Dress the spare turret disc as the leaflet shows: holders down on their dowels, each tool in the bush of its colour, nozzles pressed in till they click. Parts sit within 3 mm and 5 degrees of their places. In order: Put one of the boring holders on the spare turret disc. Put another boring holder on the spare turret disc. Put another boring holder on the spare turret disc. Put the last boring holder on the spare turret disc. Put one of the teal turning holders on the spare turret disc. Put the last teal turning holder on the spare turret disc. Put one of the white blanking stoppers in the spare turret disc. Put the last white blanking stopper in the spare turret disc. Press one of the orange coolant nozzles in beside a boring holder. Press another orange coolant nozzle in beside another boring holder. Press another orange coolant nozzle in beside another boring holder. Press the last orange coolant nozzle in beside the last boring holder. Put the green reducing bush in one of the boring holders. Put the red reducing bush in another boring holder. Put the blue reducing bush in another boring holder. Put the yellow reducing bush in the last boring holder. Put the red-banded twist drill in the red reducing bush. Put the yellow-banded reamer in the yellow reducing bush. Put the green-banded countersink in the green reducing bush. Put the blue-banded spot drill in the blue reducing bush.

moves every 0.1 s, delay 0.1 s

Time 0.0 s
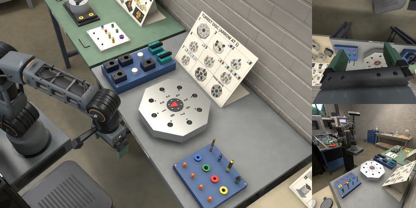C551 R470704371501600500427501568094e392649404

hold
B500500497
B501500490
B501500479
B502500468
R500500499 B502500459
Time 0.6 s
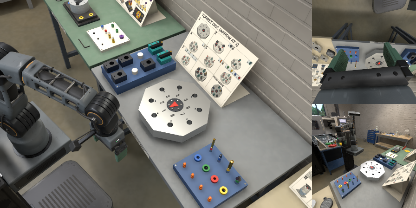C551 R469704367501600500429501571094e392649404

R500500499 B503500451
B503500442
B503500435
B504500429
B505500425
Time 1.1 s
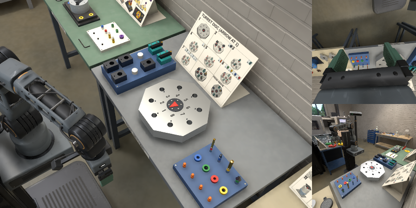C551 R461704347501600500445501584094e393649400

R500500500 B505500421
B504500419
B504500418
B504500418
B505500420
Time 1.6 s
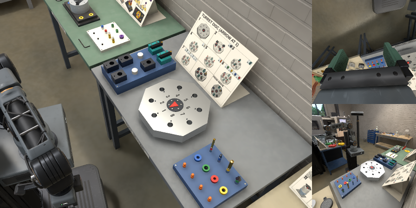C551 R443704323501600499472501596094e394649393

B505500423
B504500427
B504500433
B503500440
B503500448
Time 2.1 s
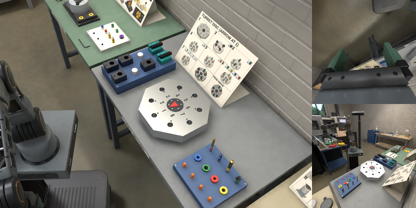C551 R420704306500600499501501600094e392649386

B503500456
B502500466
R501500500 B501500476
B501500487
R502500501 B502500498
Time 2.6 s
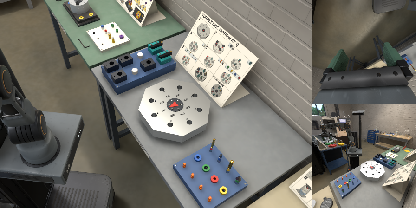C551 R409704301500600499512501599094e391649384

R502500501 B506500510
B512500523
B520501536
R502500500 B527501547
B533502556
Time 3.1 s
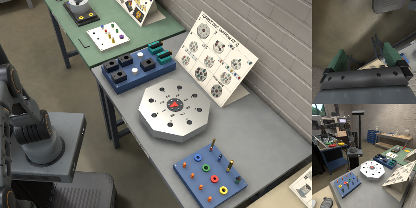C551 R423704303501600499505501600094e397649385

B538502564
B542503570
B544503574
R501500501 B545503577
B544503576
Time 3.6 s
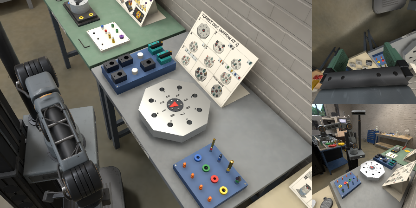C551 R469704320501600499479501598094e422649391

B543503574
B540503569
B536502561
B531502551
R499500499 B525501541
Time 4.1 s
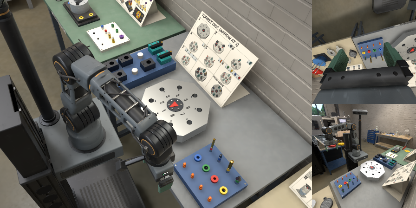C551 R509704347501600499455501589094e445649405

R499500499 B518501530
B510500517
hold
hold
R499500499
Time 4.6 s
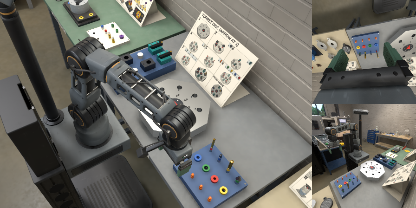C551 R519704357501600499448501586094e453649411

hold
hold
B500500500
hold
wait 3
R499494504
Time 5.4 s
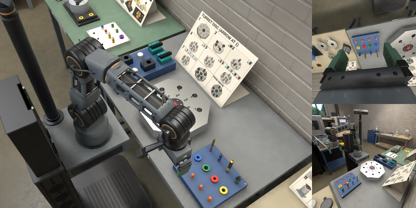C551 R519704357501600500448501586094e453649411

R496489510500500500470
R491493523
R486502536
R484511545
R482516548
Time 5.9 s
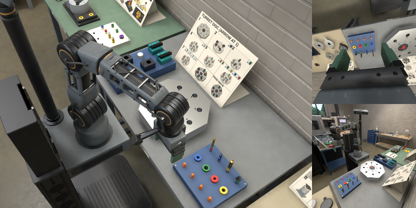C551 R514702368501600499448501586079e446648417

R482519548
R481519549
R481519549
R481519549
R482519548
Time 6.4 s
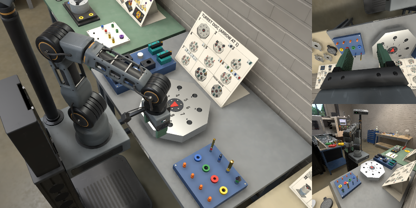C551 R504713395501600499448501586064e428648427

R482519549
R482519549
R481519549
R481519548
R482519548
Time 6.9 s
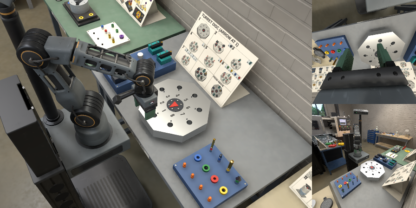C551 R494723421501600499448501586064e413652424

R482519549
R482519549
R482519549
R482519549
R482519549
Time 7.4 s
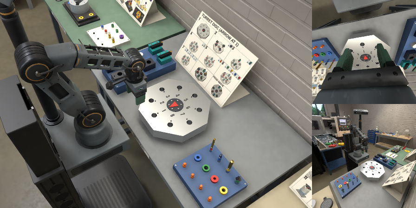C551 R484733447501600500448501586064e414653409

R482519549
R482519550
R482518550
R483518550
R483519550
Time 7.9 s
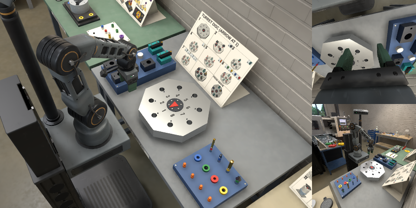C551 R474744473501600500448501586064e433648412

R482519550
R482519550
R482520549
R484522546
R487523537
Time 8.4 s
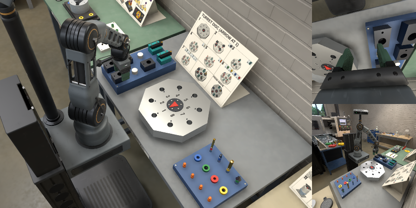C551 R465754499500600500448500586064e444648435

R490522527
R495518517
R498513508
R500507502
R500503500
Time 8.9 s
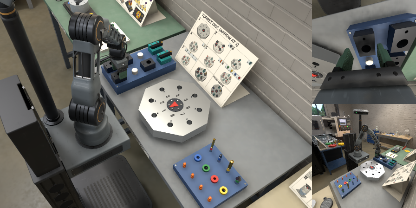C551 R461764509500600500448500586064e447653451

hold
hold
hold
R497504501
R495508502
R496514502
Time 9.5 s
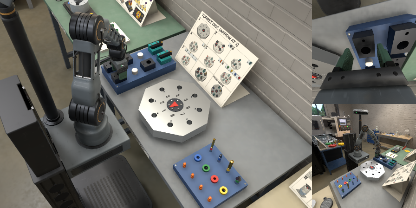C551 R460765510500600501448499586064e447653452

R498518501500500500460
R500517500500500500460
R500513500500500500460
R500507499
R500502500500500500460
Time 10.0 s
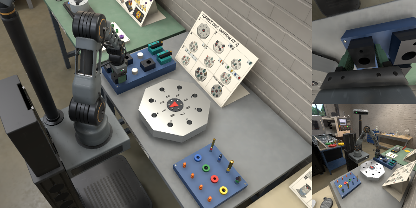C551 R459773510500600501448500586051e448656458

R500500500500500500460
R500500500500500500490
R500500500500500500490
R500500500500500500490
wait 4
R500493500
R501485500
R501476500
R500473500
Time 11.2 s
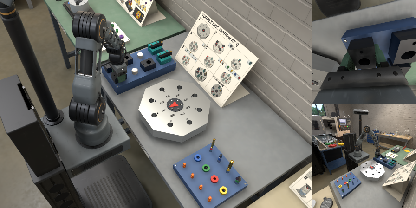C551 R460771510500600500448500586048e448656456

R500470500
R502470498500499500500
R511473488500496500500
R520477476500493500500
R528483466500490500500
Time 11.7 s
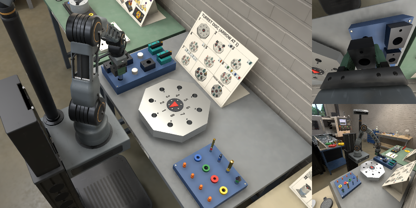C551 R461757508500600500446500584048e446651445

R533489461500488500500
R535493459500487500500
R535494458500487500500
R535495457500488499500
R535495457500488499500
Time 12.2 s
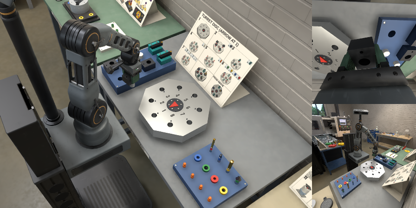C551 R479752488499600501429499571048e445648431

R535494458500487499500
R535494458499487500500
R536494458499487500500
R536495458499487499500
R536495458500487499500
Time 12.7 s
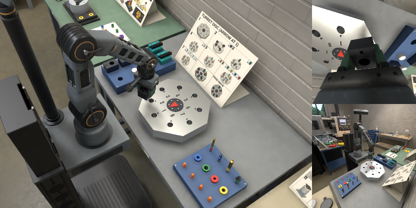C551 R498750465500600501415499552048e444647425

R535495458500487499500
R535495459499488499500
R534497460499488500500
R529502467500490500500
R522507474500492499500
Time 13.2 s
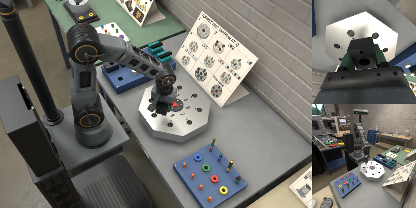C551 R516749442500600500405500531048e450648425

R513509485499495499500
R506508493
R502504498
hold
hold
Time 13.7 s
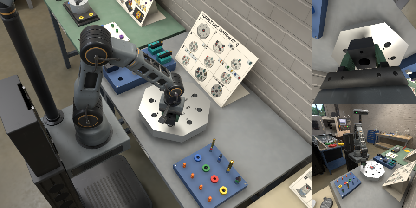C551 R523754435501600500403501524048e458649425

hold
hold
R500498500
R500499500
R500500500
R500502499
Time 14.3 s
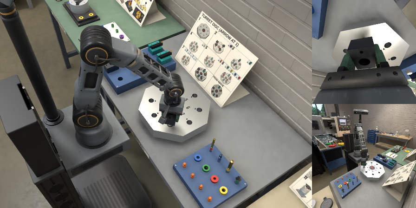C551 R523755435501600500403501524048e458650425

R499503499
R499503500
R500503500
R500503500
R500502500
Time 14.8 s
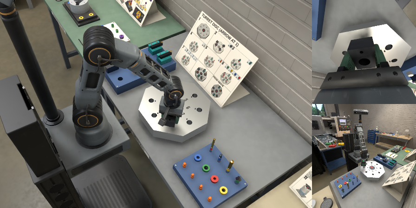C551 R523758435501600500403501524048e460650425

R500502500
R500503500
R500503500
R500502500
R500502500
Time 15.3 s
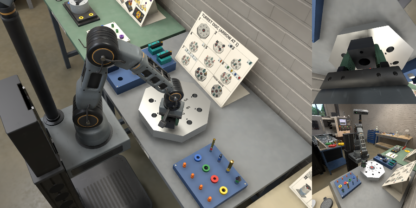C551 R523761435501600500403501524048e463651425

R500503500
R500503500
R500503500
R500503500
R500503500
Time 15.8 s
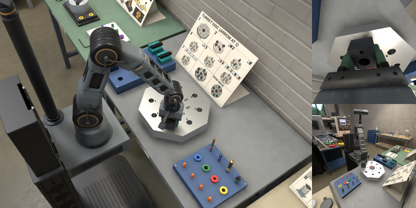C551 R523764435501600500403501524048e465652426

R500502500
R500502500
R500503500
R500503500
R500503500
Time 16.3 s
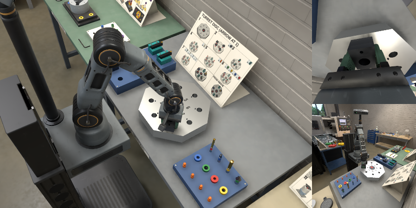C551 R523767435501600500403501524048e467652426

R500501500
hold
R500499500
hold
hold
R500501500500500500516
R500500500
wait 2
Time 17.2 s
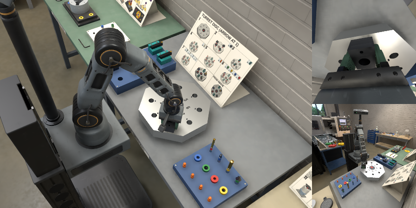C551 R523768434501600500403501524048e469653426

hold
hold
hold
R499492500
R499483501
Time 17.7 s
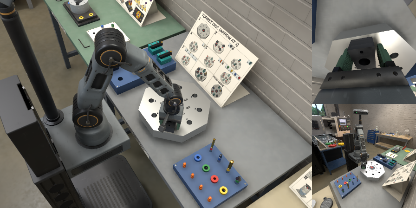C551 R523768434501600500403501524064e469653426

R499474504
R498471509500502500500
R493476525500506500500
R489486541500510500500
R487495550500511500500
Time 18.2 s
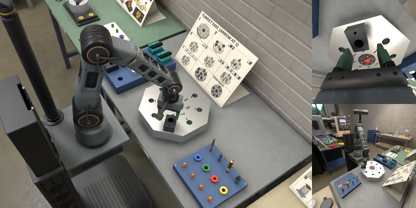C551 R520755442501600500405501530064e458650426

R486500552501512500500
R485502553501512501500
R486503553501512501500
R486503553500512500500
R486503553500512500500
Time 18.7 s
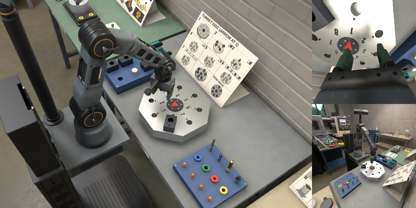C551 R513755470501600500413501550064e458650433

R486503553501512500500
R486503553501513501500
R485503552501513501500
R486503553501512500500
R486503553501512500500
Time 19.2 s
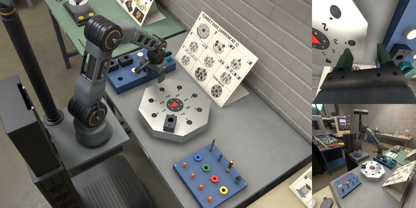C551 R505756498500600500427500569064e461654445

R486503553501512500500
R486504552501512500500
R487506549500511500500
R490510540500509500500
R492514530501507500500
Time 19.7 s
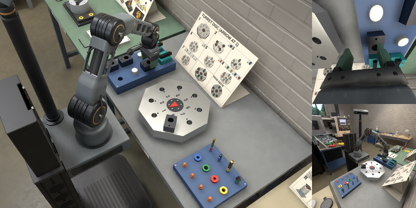C551 R498758525501600500443500582064e463662461

R495514518501505500500
R498512509
R500507502
hold
hold
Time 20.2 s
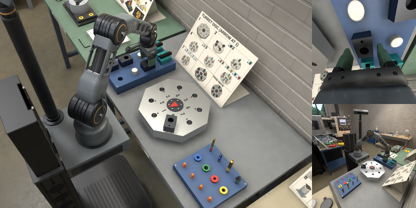C551 R496764532501600501448500585064e464667468

hold
hold
R501506500
R501511500
R500517501
R500518500500500500460
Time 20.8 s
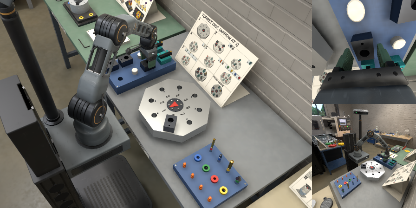C551 R496767532501600501448500585064e464668469

R500516500500500500460
R500510500500500500460
R500505500500500500460
R500501500500500500460
R500501500500500500490
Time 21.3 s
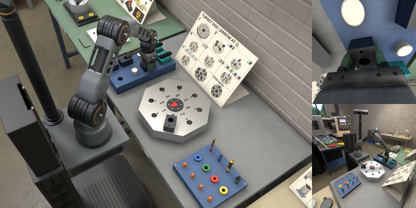C551 R496773532500600501448500585048e466671472

R500501500500500500490
R500501500500500500490
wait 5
R500493500
R500485500
R500476500
R500472500
R501469499
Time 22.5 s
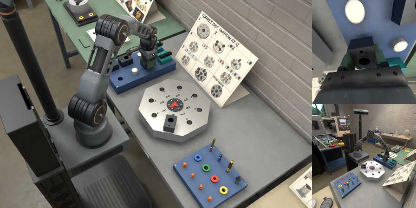C551 R496767532500600501448500585048e465669470

R501469495500502500500
R501474481500507500500
R502481465500513500500
R503486455500517500500
R503489451500518500500
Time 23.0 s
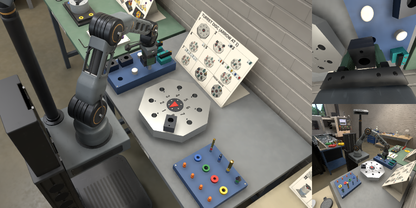C551 R497755522500600501460499592048e462661461

R503490449500518500500
R503491449500519500500
R503491449500519500500
R503491449499519500500
R503492449499519500500
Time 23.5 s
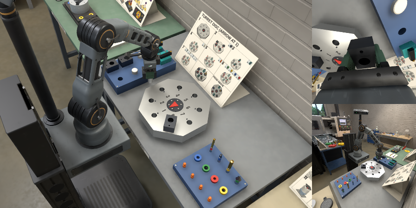C551 R499752495501600501493499600048e456652443

R503494451500518500500
R503498457500516500500
R502503466500513500500
R501507479499508500500
R500507490499504500500
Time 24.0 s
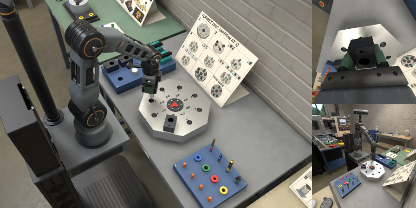C551 R500752473501600501522499598048e449648430

R500504497
hold
hold
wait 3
R501499499
R501501499
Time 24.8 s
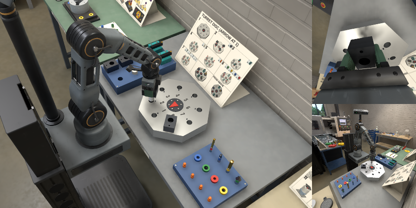C551 R500754471501600500524499597048e450648430

R500502500
R499502500
R499503500
R500503500500500501500
R500503500
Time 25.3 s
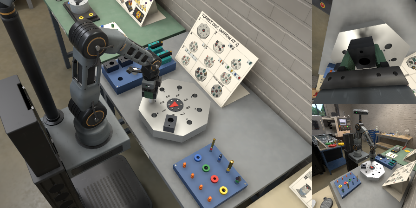C551 R500757471500600500524500597048e452649432

R500503500
R500502500
R500503500
R500503500
R500503500
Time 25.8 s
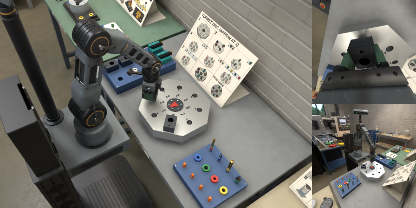C551 R500760471500600500524500597048e454649433

R500502500
R500503500
R500503500
R500503500
R500502500
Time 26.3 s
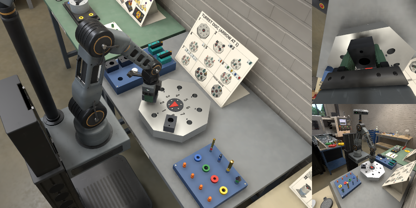C551 R500764471500600500524500597048e456650435

R500503500
R500503500
R500503500
R500502500
R500503500
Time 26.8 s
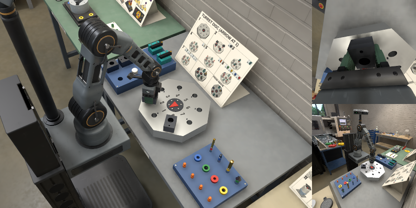C551 R500766471500600500524500597048e458651437

R500503500
R500501500
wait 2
R500501500500500500516
R501500500
hold
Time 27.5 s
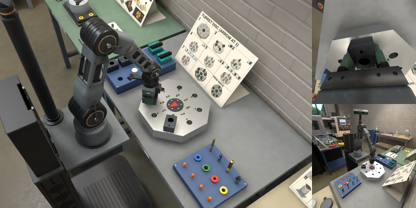C551 R500768471500600501524499597048e459651438

R500500499
R499500499
hold
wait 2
R500492500
R500484500
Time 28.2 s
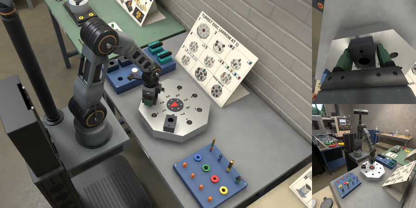C551 R500768471500600501524499597064e458651437

R498476503500499500500
R495472509500497500500
R488479524500492500500
R481490539500487500500
R478498547500485500500
